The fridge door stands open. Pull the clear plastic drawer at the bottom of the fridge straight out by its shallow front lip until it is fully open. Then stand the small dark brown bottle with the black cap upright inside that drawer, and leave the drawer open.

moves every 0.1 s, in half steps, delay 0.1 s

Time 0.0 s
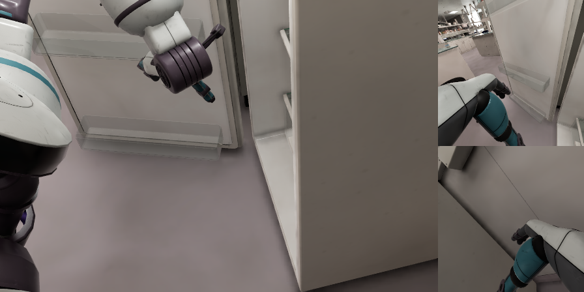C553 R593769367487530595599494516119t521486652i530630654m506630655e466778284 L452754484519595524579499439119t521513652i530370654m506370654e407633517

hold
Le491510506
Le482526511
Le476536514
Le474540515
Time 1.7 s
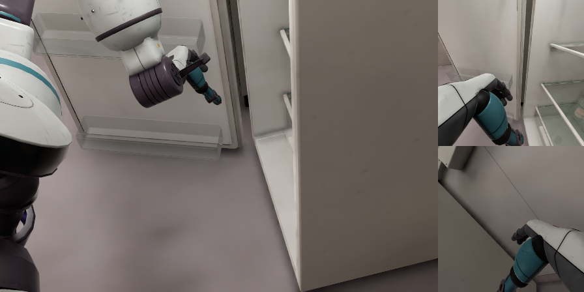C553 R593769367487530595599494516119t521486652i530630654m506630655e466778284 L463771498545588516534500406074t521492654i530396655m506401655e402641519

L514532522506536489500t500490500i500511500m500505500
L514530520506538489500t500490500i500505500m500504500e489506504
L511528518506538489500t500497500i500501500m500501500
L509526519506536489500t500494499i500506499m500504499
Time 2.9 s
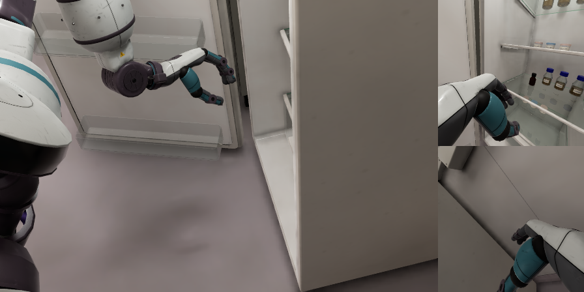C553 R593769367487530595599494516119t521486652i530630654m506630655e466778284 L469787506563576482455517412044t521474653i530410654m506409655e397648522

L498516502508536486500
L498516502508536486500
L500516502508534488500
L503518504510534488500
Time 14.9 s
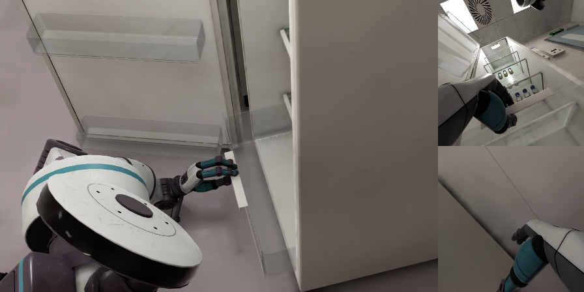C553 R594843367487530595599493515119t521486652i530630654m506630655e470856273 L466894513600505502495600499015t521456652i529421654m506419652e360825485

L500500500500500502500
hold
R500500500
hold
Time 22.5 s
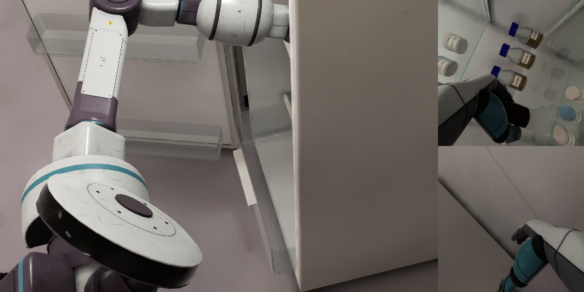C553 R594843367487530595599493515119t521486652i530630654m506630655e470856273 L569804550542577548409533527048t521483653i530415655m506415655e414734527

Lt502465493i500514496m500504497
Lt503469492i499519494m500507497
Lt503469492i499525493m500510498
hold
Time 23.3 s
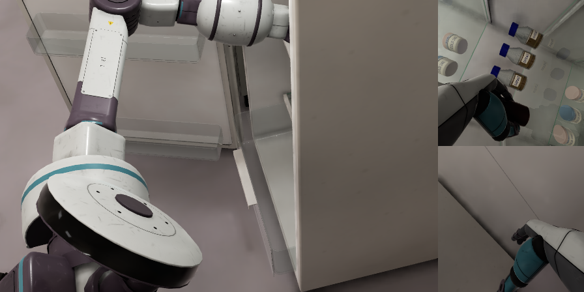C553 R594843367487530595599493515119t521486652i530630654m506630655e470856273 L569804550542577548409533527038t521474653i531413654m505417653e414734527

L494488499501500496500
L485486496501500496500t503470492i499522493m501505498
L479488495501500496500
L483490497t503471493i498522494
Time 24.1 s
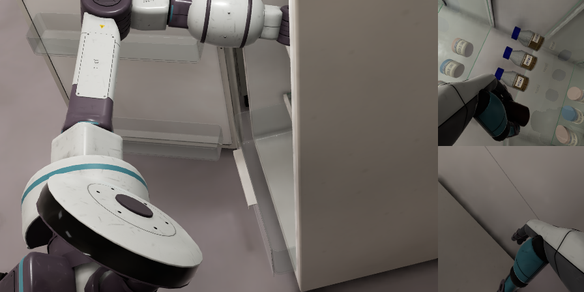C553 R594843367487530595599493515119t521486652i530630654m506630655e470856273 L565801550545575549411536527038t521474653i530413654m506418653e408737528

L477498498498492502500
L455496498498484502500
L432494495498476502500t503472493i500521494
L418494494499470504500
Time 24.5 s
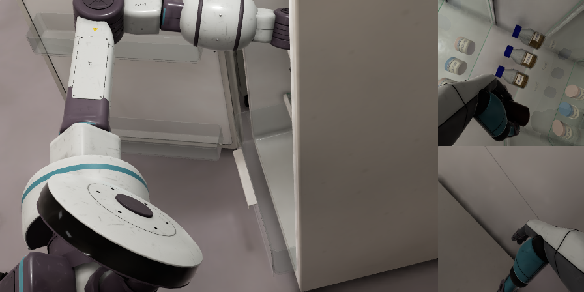C553 R594843367487530595599493515119t521486652i530630654m506630655e470856273 L558801549540576552408535519038t521474653i530413654m506418653e403740528

L415490492499466506500
L417488492497464507500
L424486493497462505500
R500500500 L432486493497462505500
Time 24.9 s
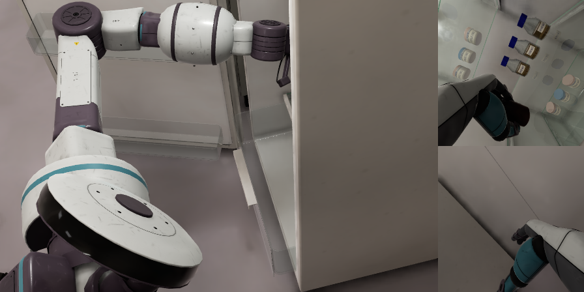C553 R594843367487530595599493515119t521486652i530630654m506630655e470856273 L540799548523578558405532495038t521474653i531413654m506418653e389751526

L440486492497462507500
L446486493497462507500
L450488492497462507500
L452492494497460505500
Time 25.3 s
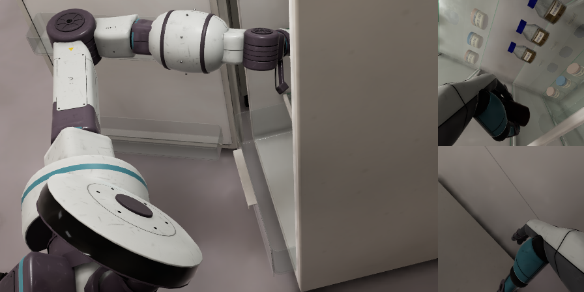C553 R594843367487530595599493515119t521486652i530630654m506630655e470856273 L526797546505580560409529469038t521474653i531413654m506418653e385755526

L452502494499460504500
L452512494499462504500
L450526494497462505500
L446538495496460503500
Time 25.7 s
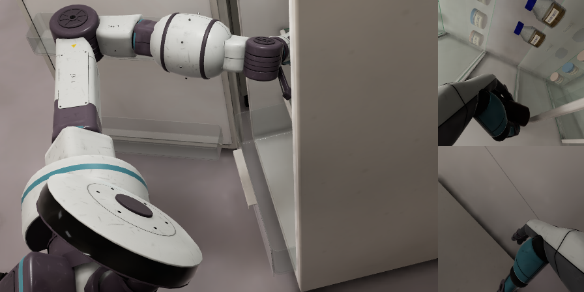C553 R594843367487530595599493515119t521486652i530630654m506630655e470856273 L514798545487581557421526445038t521474653i531413654m506418653e388753526

L444554495498460502500
L444568495500462502500
L446580495500464500500
L449590497500468500500
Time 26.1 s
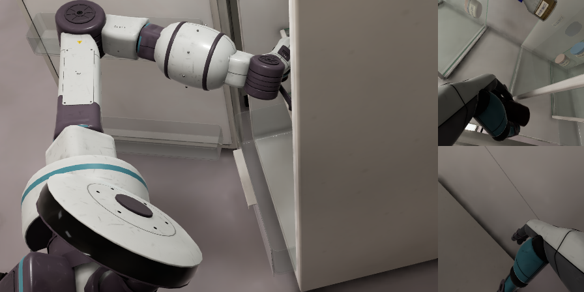C553 R594843367487530594599493515119t521486652i530630654m506630655e470856273 L503808543473582551437525427038t521474653i531413654m506418653e391750527

L457596499500472502500
Re502500500 L465600498500476502500e554474505
L475602496502482500500
L481606497502486500500
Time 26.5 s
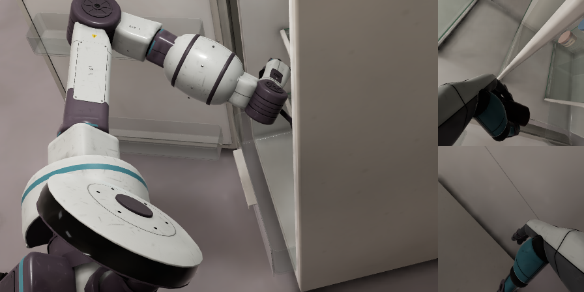C553 R594843367487530594599493515119t521486652i530630654m506630655e470856273 L492831542463581545455526415038t521474653i531413654m506418653e399746528

L489604498502490502500
Re500500500 L495606497502494502500e595494496
L502606498
L506606497502502502500
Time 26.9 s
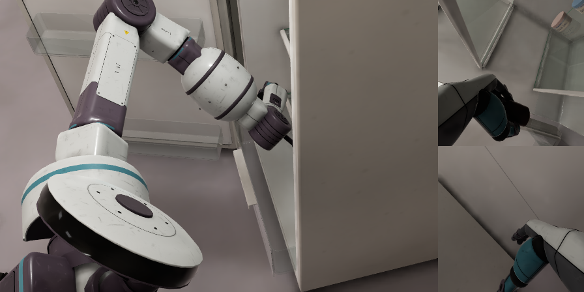C553 R594843367487530594599493515119t521486652i530630654m506630655e470856273 L490854542460580545460529413038t521474653i531413654m506418653e418742528

L512602498502504502500e595528484
L512604498502504500500e586538481
L510604498502506500500e579546478
L514602498502506500500e580558472
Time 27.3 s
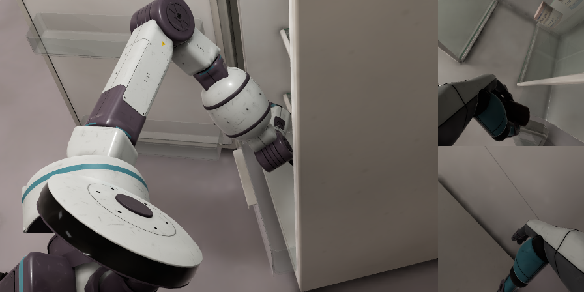C553 R594843367487530594599493515119t521486652i530630654m506630655e470856273 L492877542460578548458530415038t521474653i531413654m506418653e439748524

L512604498502506500500e585556465
L510606498502506500500e603546452
L508602499502506500500e598552447
L510596498502506500500e573562451
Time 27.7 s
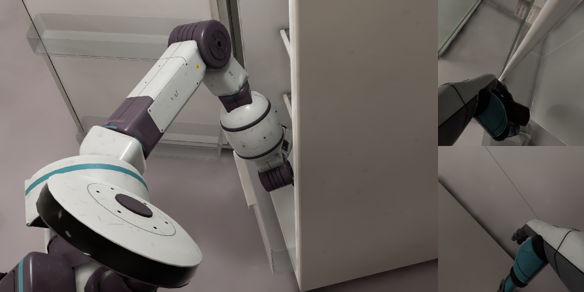C553 R594843367487530594599493515119t521486652i530630654m506630655e470856273 L495900542462577551454532417038t521474653i531413654m506418653e460760516

L506586499e542564462
L504572499e522560472
L502552500500502498500
L500538500
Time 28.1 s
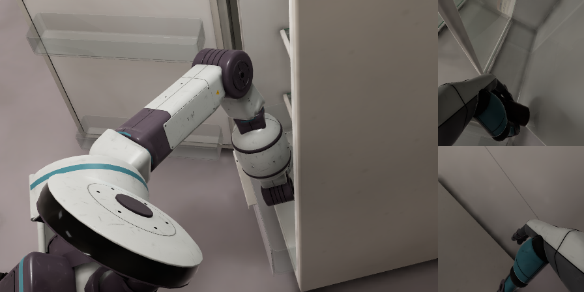C553 R594843367487530594599493515119t521486652i530630654m506630655e470856273 L496918542463577552452532418038t521474653i531413654m506418653e471774507

L502524498
L500516500t504472493
hold
Lt506471493i499522494
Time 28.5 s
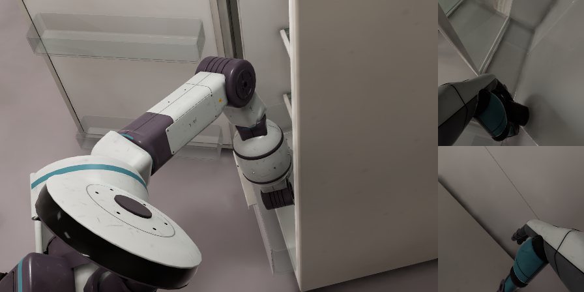C553 R593843367487530595599493515119t521486652i530630654m506630655e470856273 L496921542464577553452533419038t520474653i530413654m506417653e472779505

Lt507470492i499523493m501507498
hold
Lt505477495i499518496m500505499
L500508500t502492499i500506499m500502499
L500504500t500501500i501500500m500500499
L498504500m500499500
Lt500501500i500499500
Lt501501500m500499500
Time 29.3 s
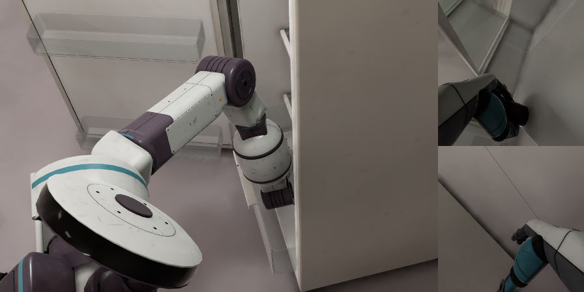C553 R594843367487530595599493515119t521486652i530630654m506630655e470856273 L496921542464577552452533419041t519475653i530412655m506416653e472778505

Lt501503500i499498500m500497500
Lt501507500i499493500m500490500
Lt501508500i500489500m500487501
Lt501505500i500492500
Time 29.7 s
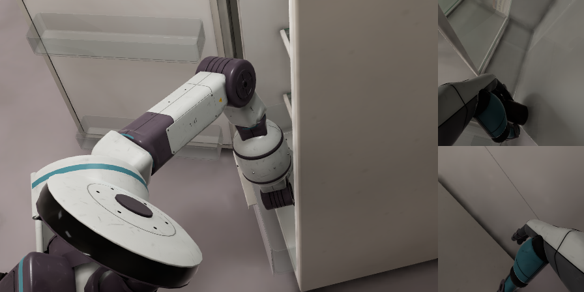C553 R594843367487530595599493515119t521486652i530630654m506630655e470856273 L496922542464577553452533419051t520480653i530407655m505409654e472779505

Li500497500
Lt501500500
L500496500
L496484501t500502500i500497500m500497500
L490466502i500497500
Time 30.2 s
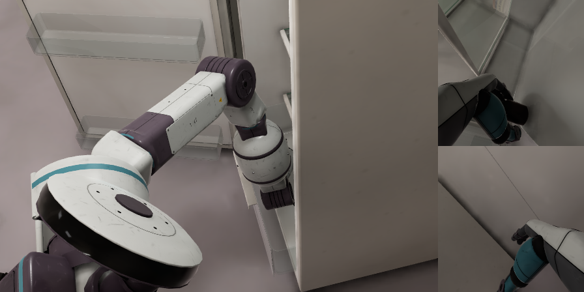C553 R594843367487530595599493515119t521486652i530630654m506630655e470856273 L496922542464577553452533419061t521483653i530402655m505402655e472778505

L487444504t500502500e476452528
L483428505e466438536
L482410503502498502500e462428537
L484398501504498501500e459422535
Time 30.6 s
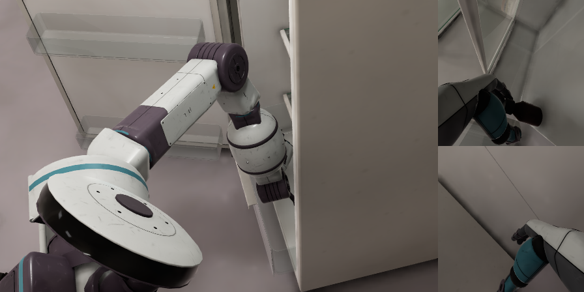C553 R594843367487530595599493515119t521486652i530630654m506630655e470856273 L494911543464577553451533419065t521485653i530399655m505399655e468769510

L489392498506496501500e459420531
L495394497506496501500e462428525
L501396496507494503500e467436518
L502402498509494503500e466440516
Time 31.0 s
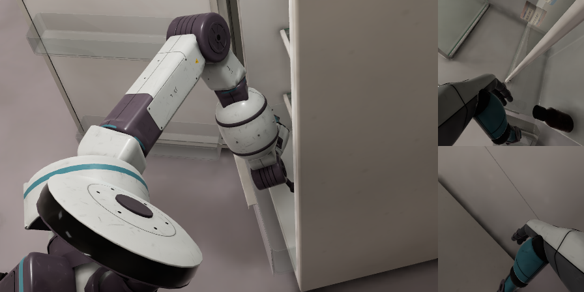C553 R594843367487530595599493515119t521486652i530630654m506630655e470856273 L491891542463576554453535419066t521485653i530399655m505399654e458752517

L502418498508494501500
L500438500
L500464502
L502488500502498502500
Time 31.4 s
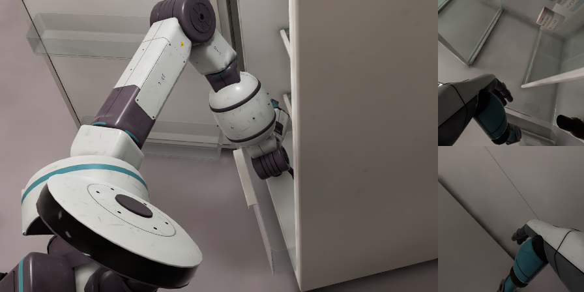C553 R594843367487530595599493515119t521486652i530630654m506630655e470856273 L491870541461573556456539419066t521485653i530399655m505399654e452741520

hold
hold
L500496498490502500500t500497500i500502500m500502500
L499494494480504499500t500494500i500505500m500505500
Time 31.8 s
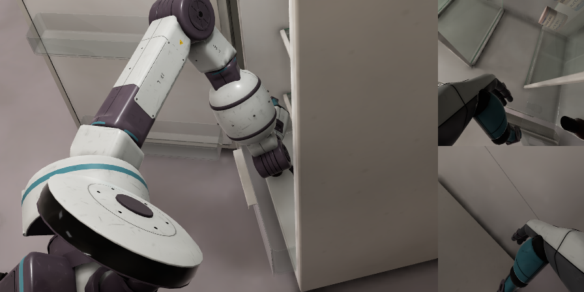C553 R594843367487530594599494515119t521486652i530630654m506630655e470856273 L491869541460572556456539419066t521485653i530399655m505399654e452741520

L496492490471504497500
R500500500 L496494489465504496500t500495500i500505500m500505500e407482526
Re500500502 L496494489462506494500t500497500i500505500m500505500e389490525
L496496489460506493500t500497500i500505500m500505500
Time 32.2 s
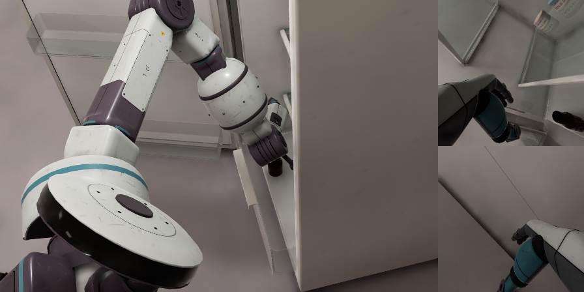C553 R594843367487530595599493515119t521486652i530630654m506630655e470856273 L491868539463583542454523414055t521479653i530404655m505404655e438736524

L494496489460506491500t500501500i500501500m501500500
L492496489464508490500t500495500i500504500m500502500
L490498490470508489500t500500501i500501500m500501500
L492502491474508490500t500499500m500501500
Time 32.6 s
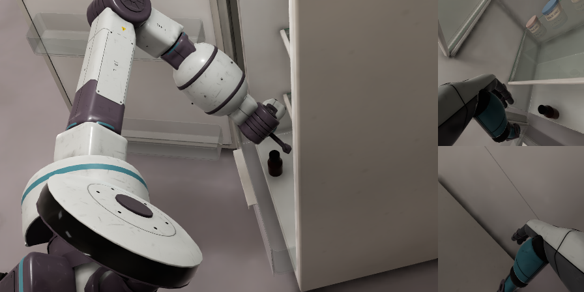C553 R594843367487530595599493515119t521486652i530630654m506630655e470856273 L490868536469593519451501413050t521478653i530408655m506407655e413738528

L493504493476508490500t500499500m500501500
L491504493480510489500t500499500e366620476
L486506492482512489500t500499500e383610467
R500502500 L485506494484512489500e403588464
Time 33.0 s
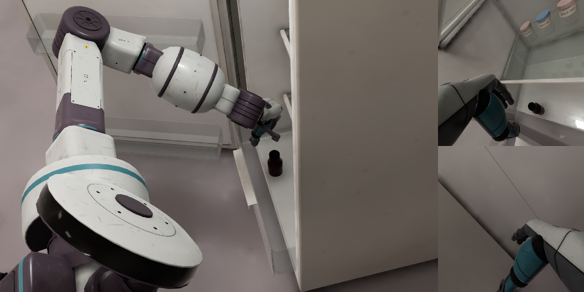C553 R594843367487530595599493515119t521486652i530630654m506630655e470856273 L488869533475597505446490416047t521476653i530409655m506409654e386757525

L483508493485516484500
L478512492486524480500
L472514493490526475500
R500500500 L470514491493526473500
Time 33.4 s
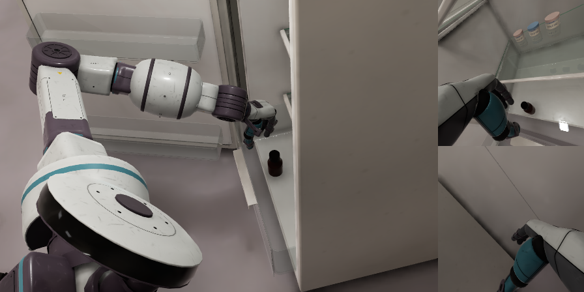C553 R593843367487530595599493516119t521486652i530630654m506630655e470856273 L486871531484599495435486425046t521475653i530409655m506409654e366774517

L468514489497526470500
L467514487501524467500
L467514487502522467500
L467514487506520466500
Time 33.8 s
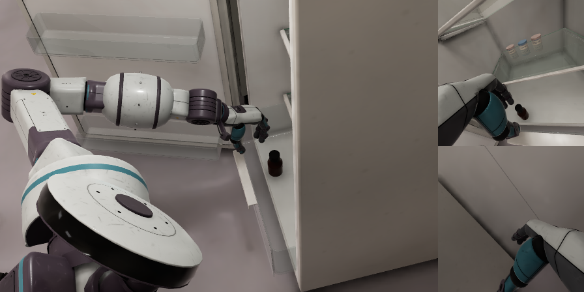C553 R593843367487530595599493515119t521486652i530630654m506630655e469856273 L480874528503600493420498440046t521475653i530409655m506409654e347781505

L467514487508518464500
L467514485508518464500
L469514487508516464500
L471514487510514464500
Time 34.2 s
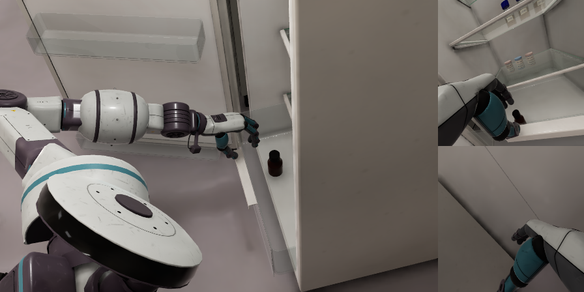C553 R593843367487530595599493515119t521486652i530630654m506630655e469856273 L474877525529596496414525455046t521475653i530409655m506409654e334784494

L471518487510514464500
L473518486510514464500
L475520486510514466500
L475520486512514465500
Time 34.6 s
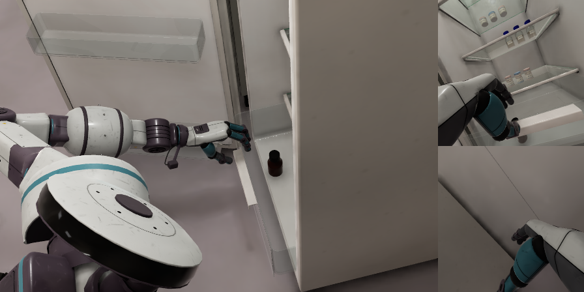C553 R593843367487530595599493515119t521486652i530630654m506630655e469856273 L469879523553585500420550467046t521475653i530409655m506409654e327788486

L478520488512514465500
L477522486512514465500
L481524485512514465500e519542493
L482526487510512464500e528546497
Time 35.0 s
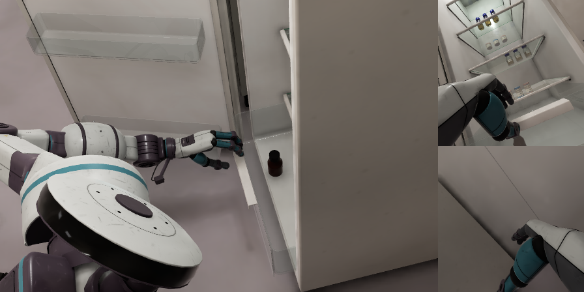C553 R593843367487530594599493515119t521486652i530630654m506630655e469856273 L464882520573569502433572481046t521475653i530409655m506409654e327797480

L484526489510512464500e537548504
L484528487510512464500e544548509
L484528489508512464500e549560500
L486528488508512464500
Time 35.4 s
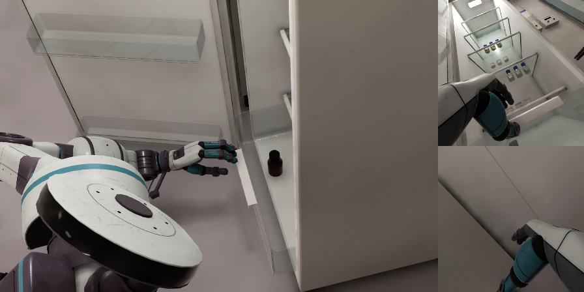C553 R593843367487530594599493515119t521486652i530630654m506630655e470856273 L461886517588547500454588493046t521475653i530409655m506409654e334807480

L489530486506510464500e558572486
L492530487502510465500e569564498
L492526491501508469500e565556499
L495520493502508475500e555550491
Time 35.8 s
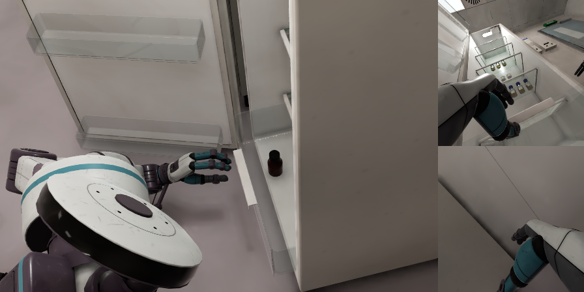C553 R593843367487530594599493515119t521486652i530630654m506630655e469856273 L459890514597524496476597499046t521475653i530409655m506409654e345822477

L497514494502506486500
L502508498499502494500
hold
hold
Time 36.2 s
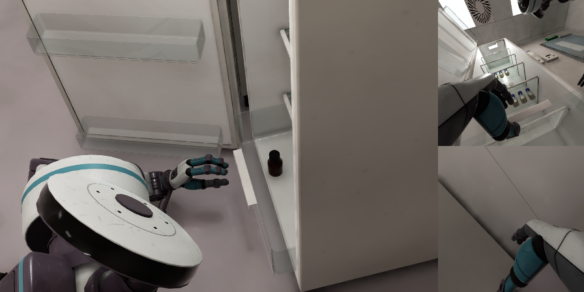C553 R593843367487530594599493515119t521486652i530630654m506630655e470856273 L458894513599509493492600501046t521475653i530409655m506409654e354829475

L502498502
L519498505500502502500e513494518
L538500508e530494531
L551500512e535500528
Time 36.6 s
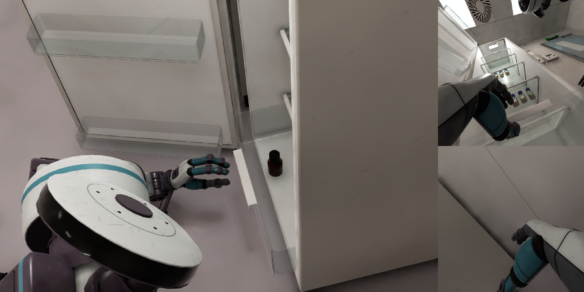C553 R593843367487530595599493515119t521486652i530630654m506630655e469856273 L459893513599509492491600501046t521475653i530409655m506409654e355829477

L552500509498502502500t500498500i500502500m500502500e533510515
L544498509t500495500i500505500m500505500e526508508
L532500507t500495500i500505500e519506505
L517500505t500499500i500501500m500501500e511504502
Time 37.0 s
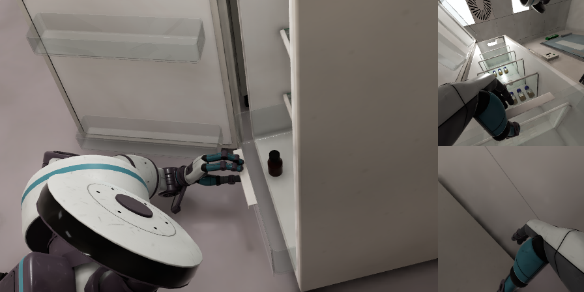C553 R593843367487530594599493515119t521486652i530630654m506630655e470856273 L470893515599510491490600501043t521474653i530411655m506411654e362830481

Lt500493499i500504499m500502499e502502502
Lt500499500i500502500m500501500
Lt500496500i500503500
Lt501488497i500508498m500505499
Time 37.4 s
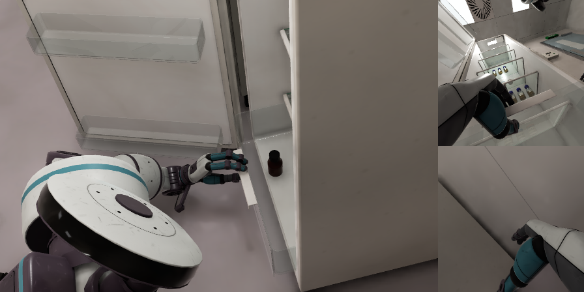C553 R593843367487530595599493515119t521486652i530630654m506630655e469856273 L472893516599510491490600501035t522469653i530414654m506414654e363830481

Lt500498500i500502500m500502500
Lt500497500i500503500m500504500
Li500496501m500503501
Lt500499501m500504501
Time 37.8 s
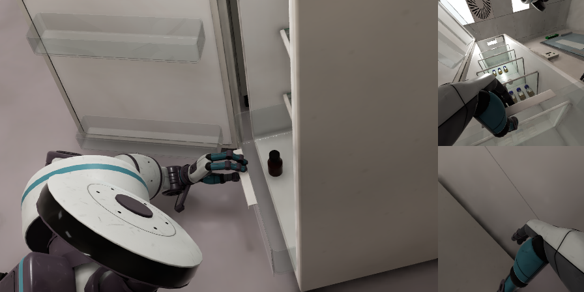C553 R593843367487530595599493515119t521486652i530630654m506630655e470856273 L472893516599510491490600501025t522464653i530418654m506417654e363830481

Lt500497500m500499500
Lt500496500i500499500
Lt500496500
Lt500497500
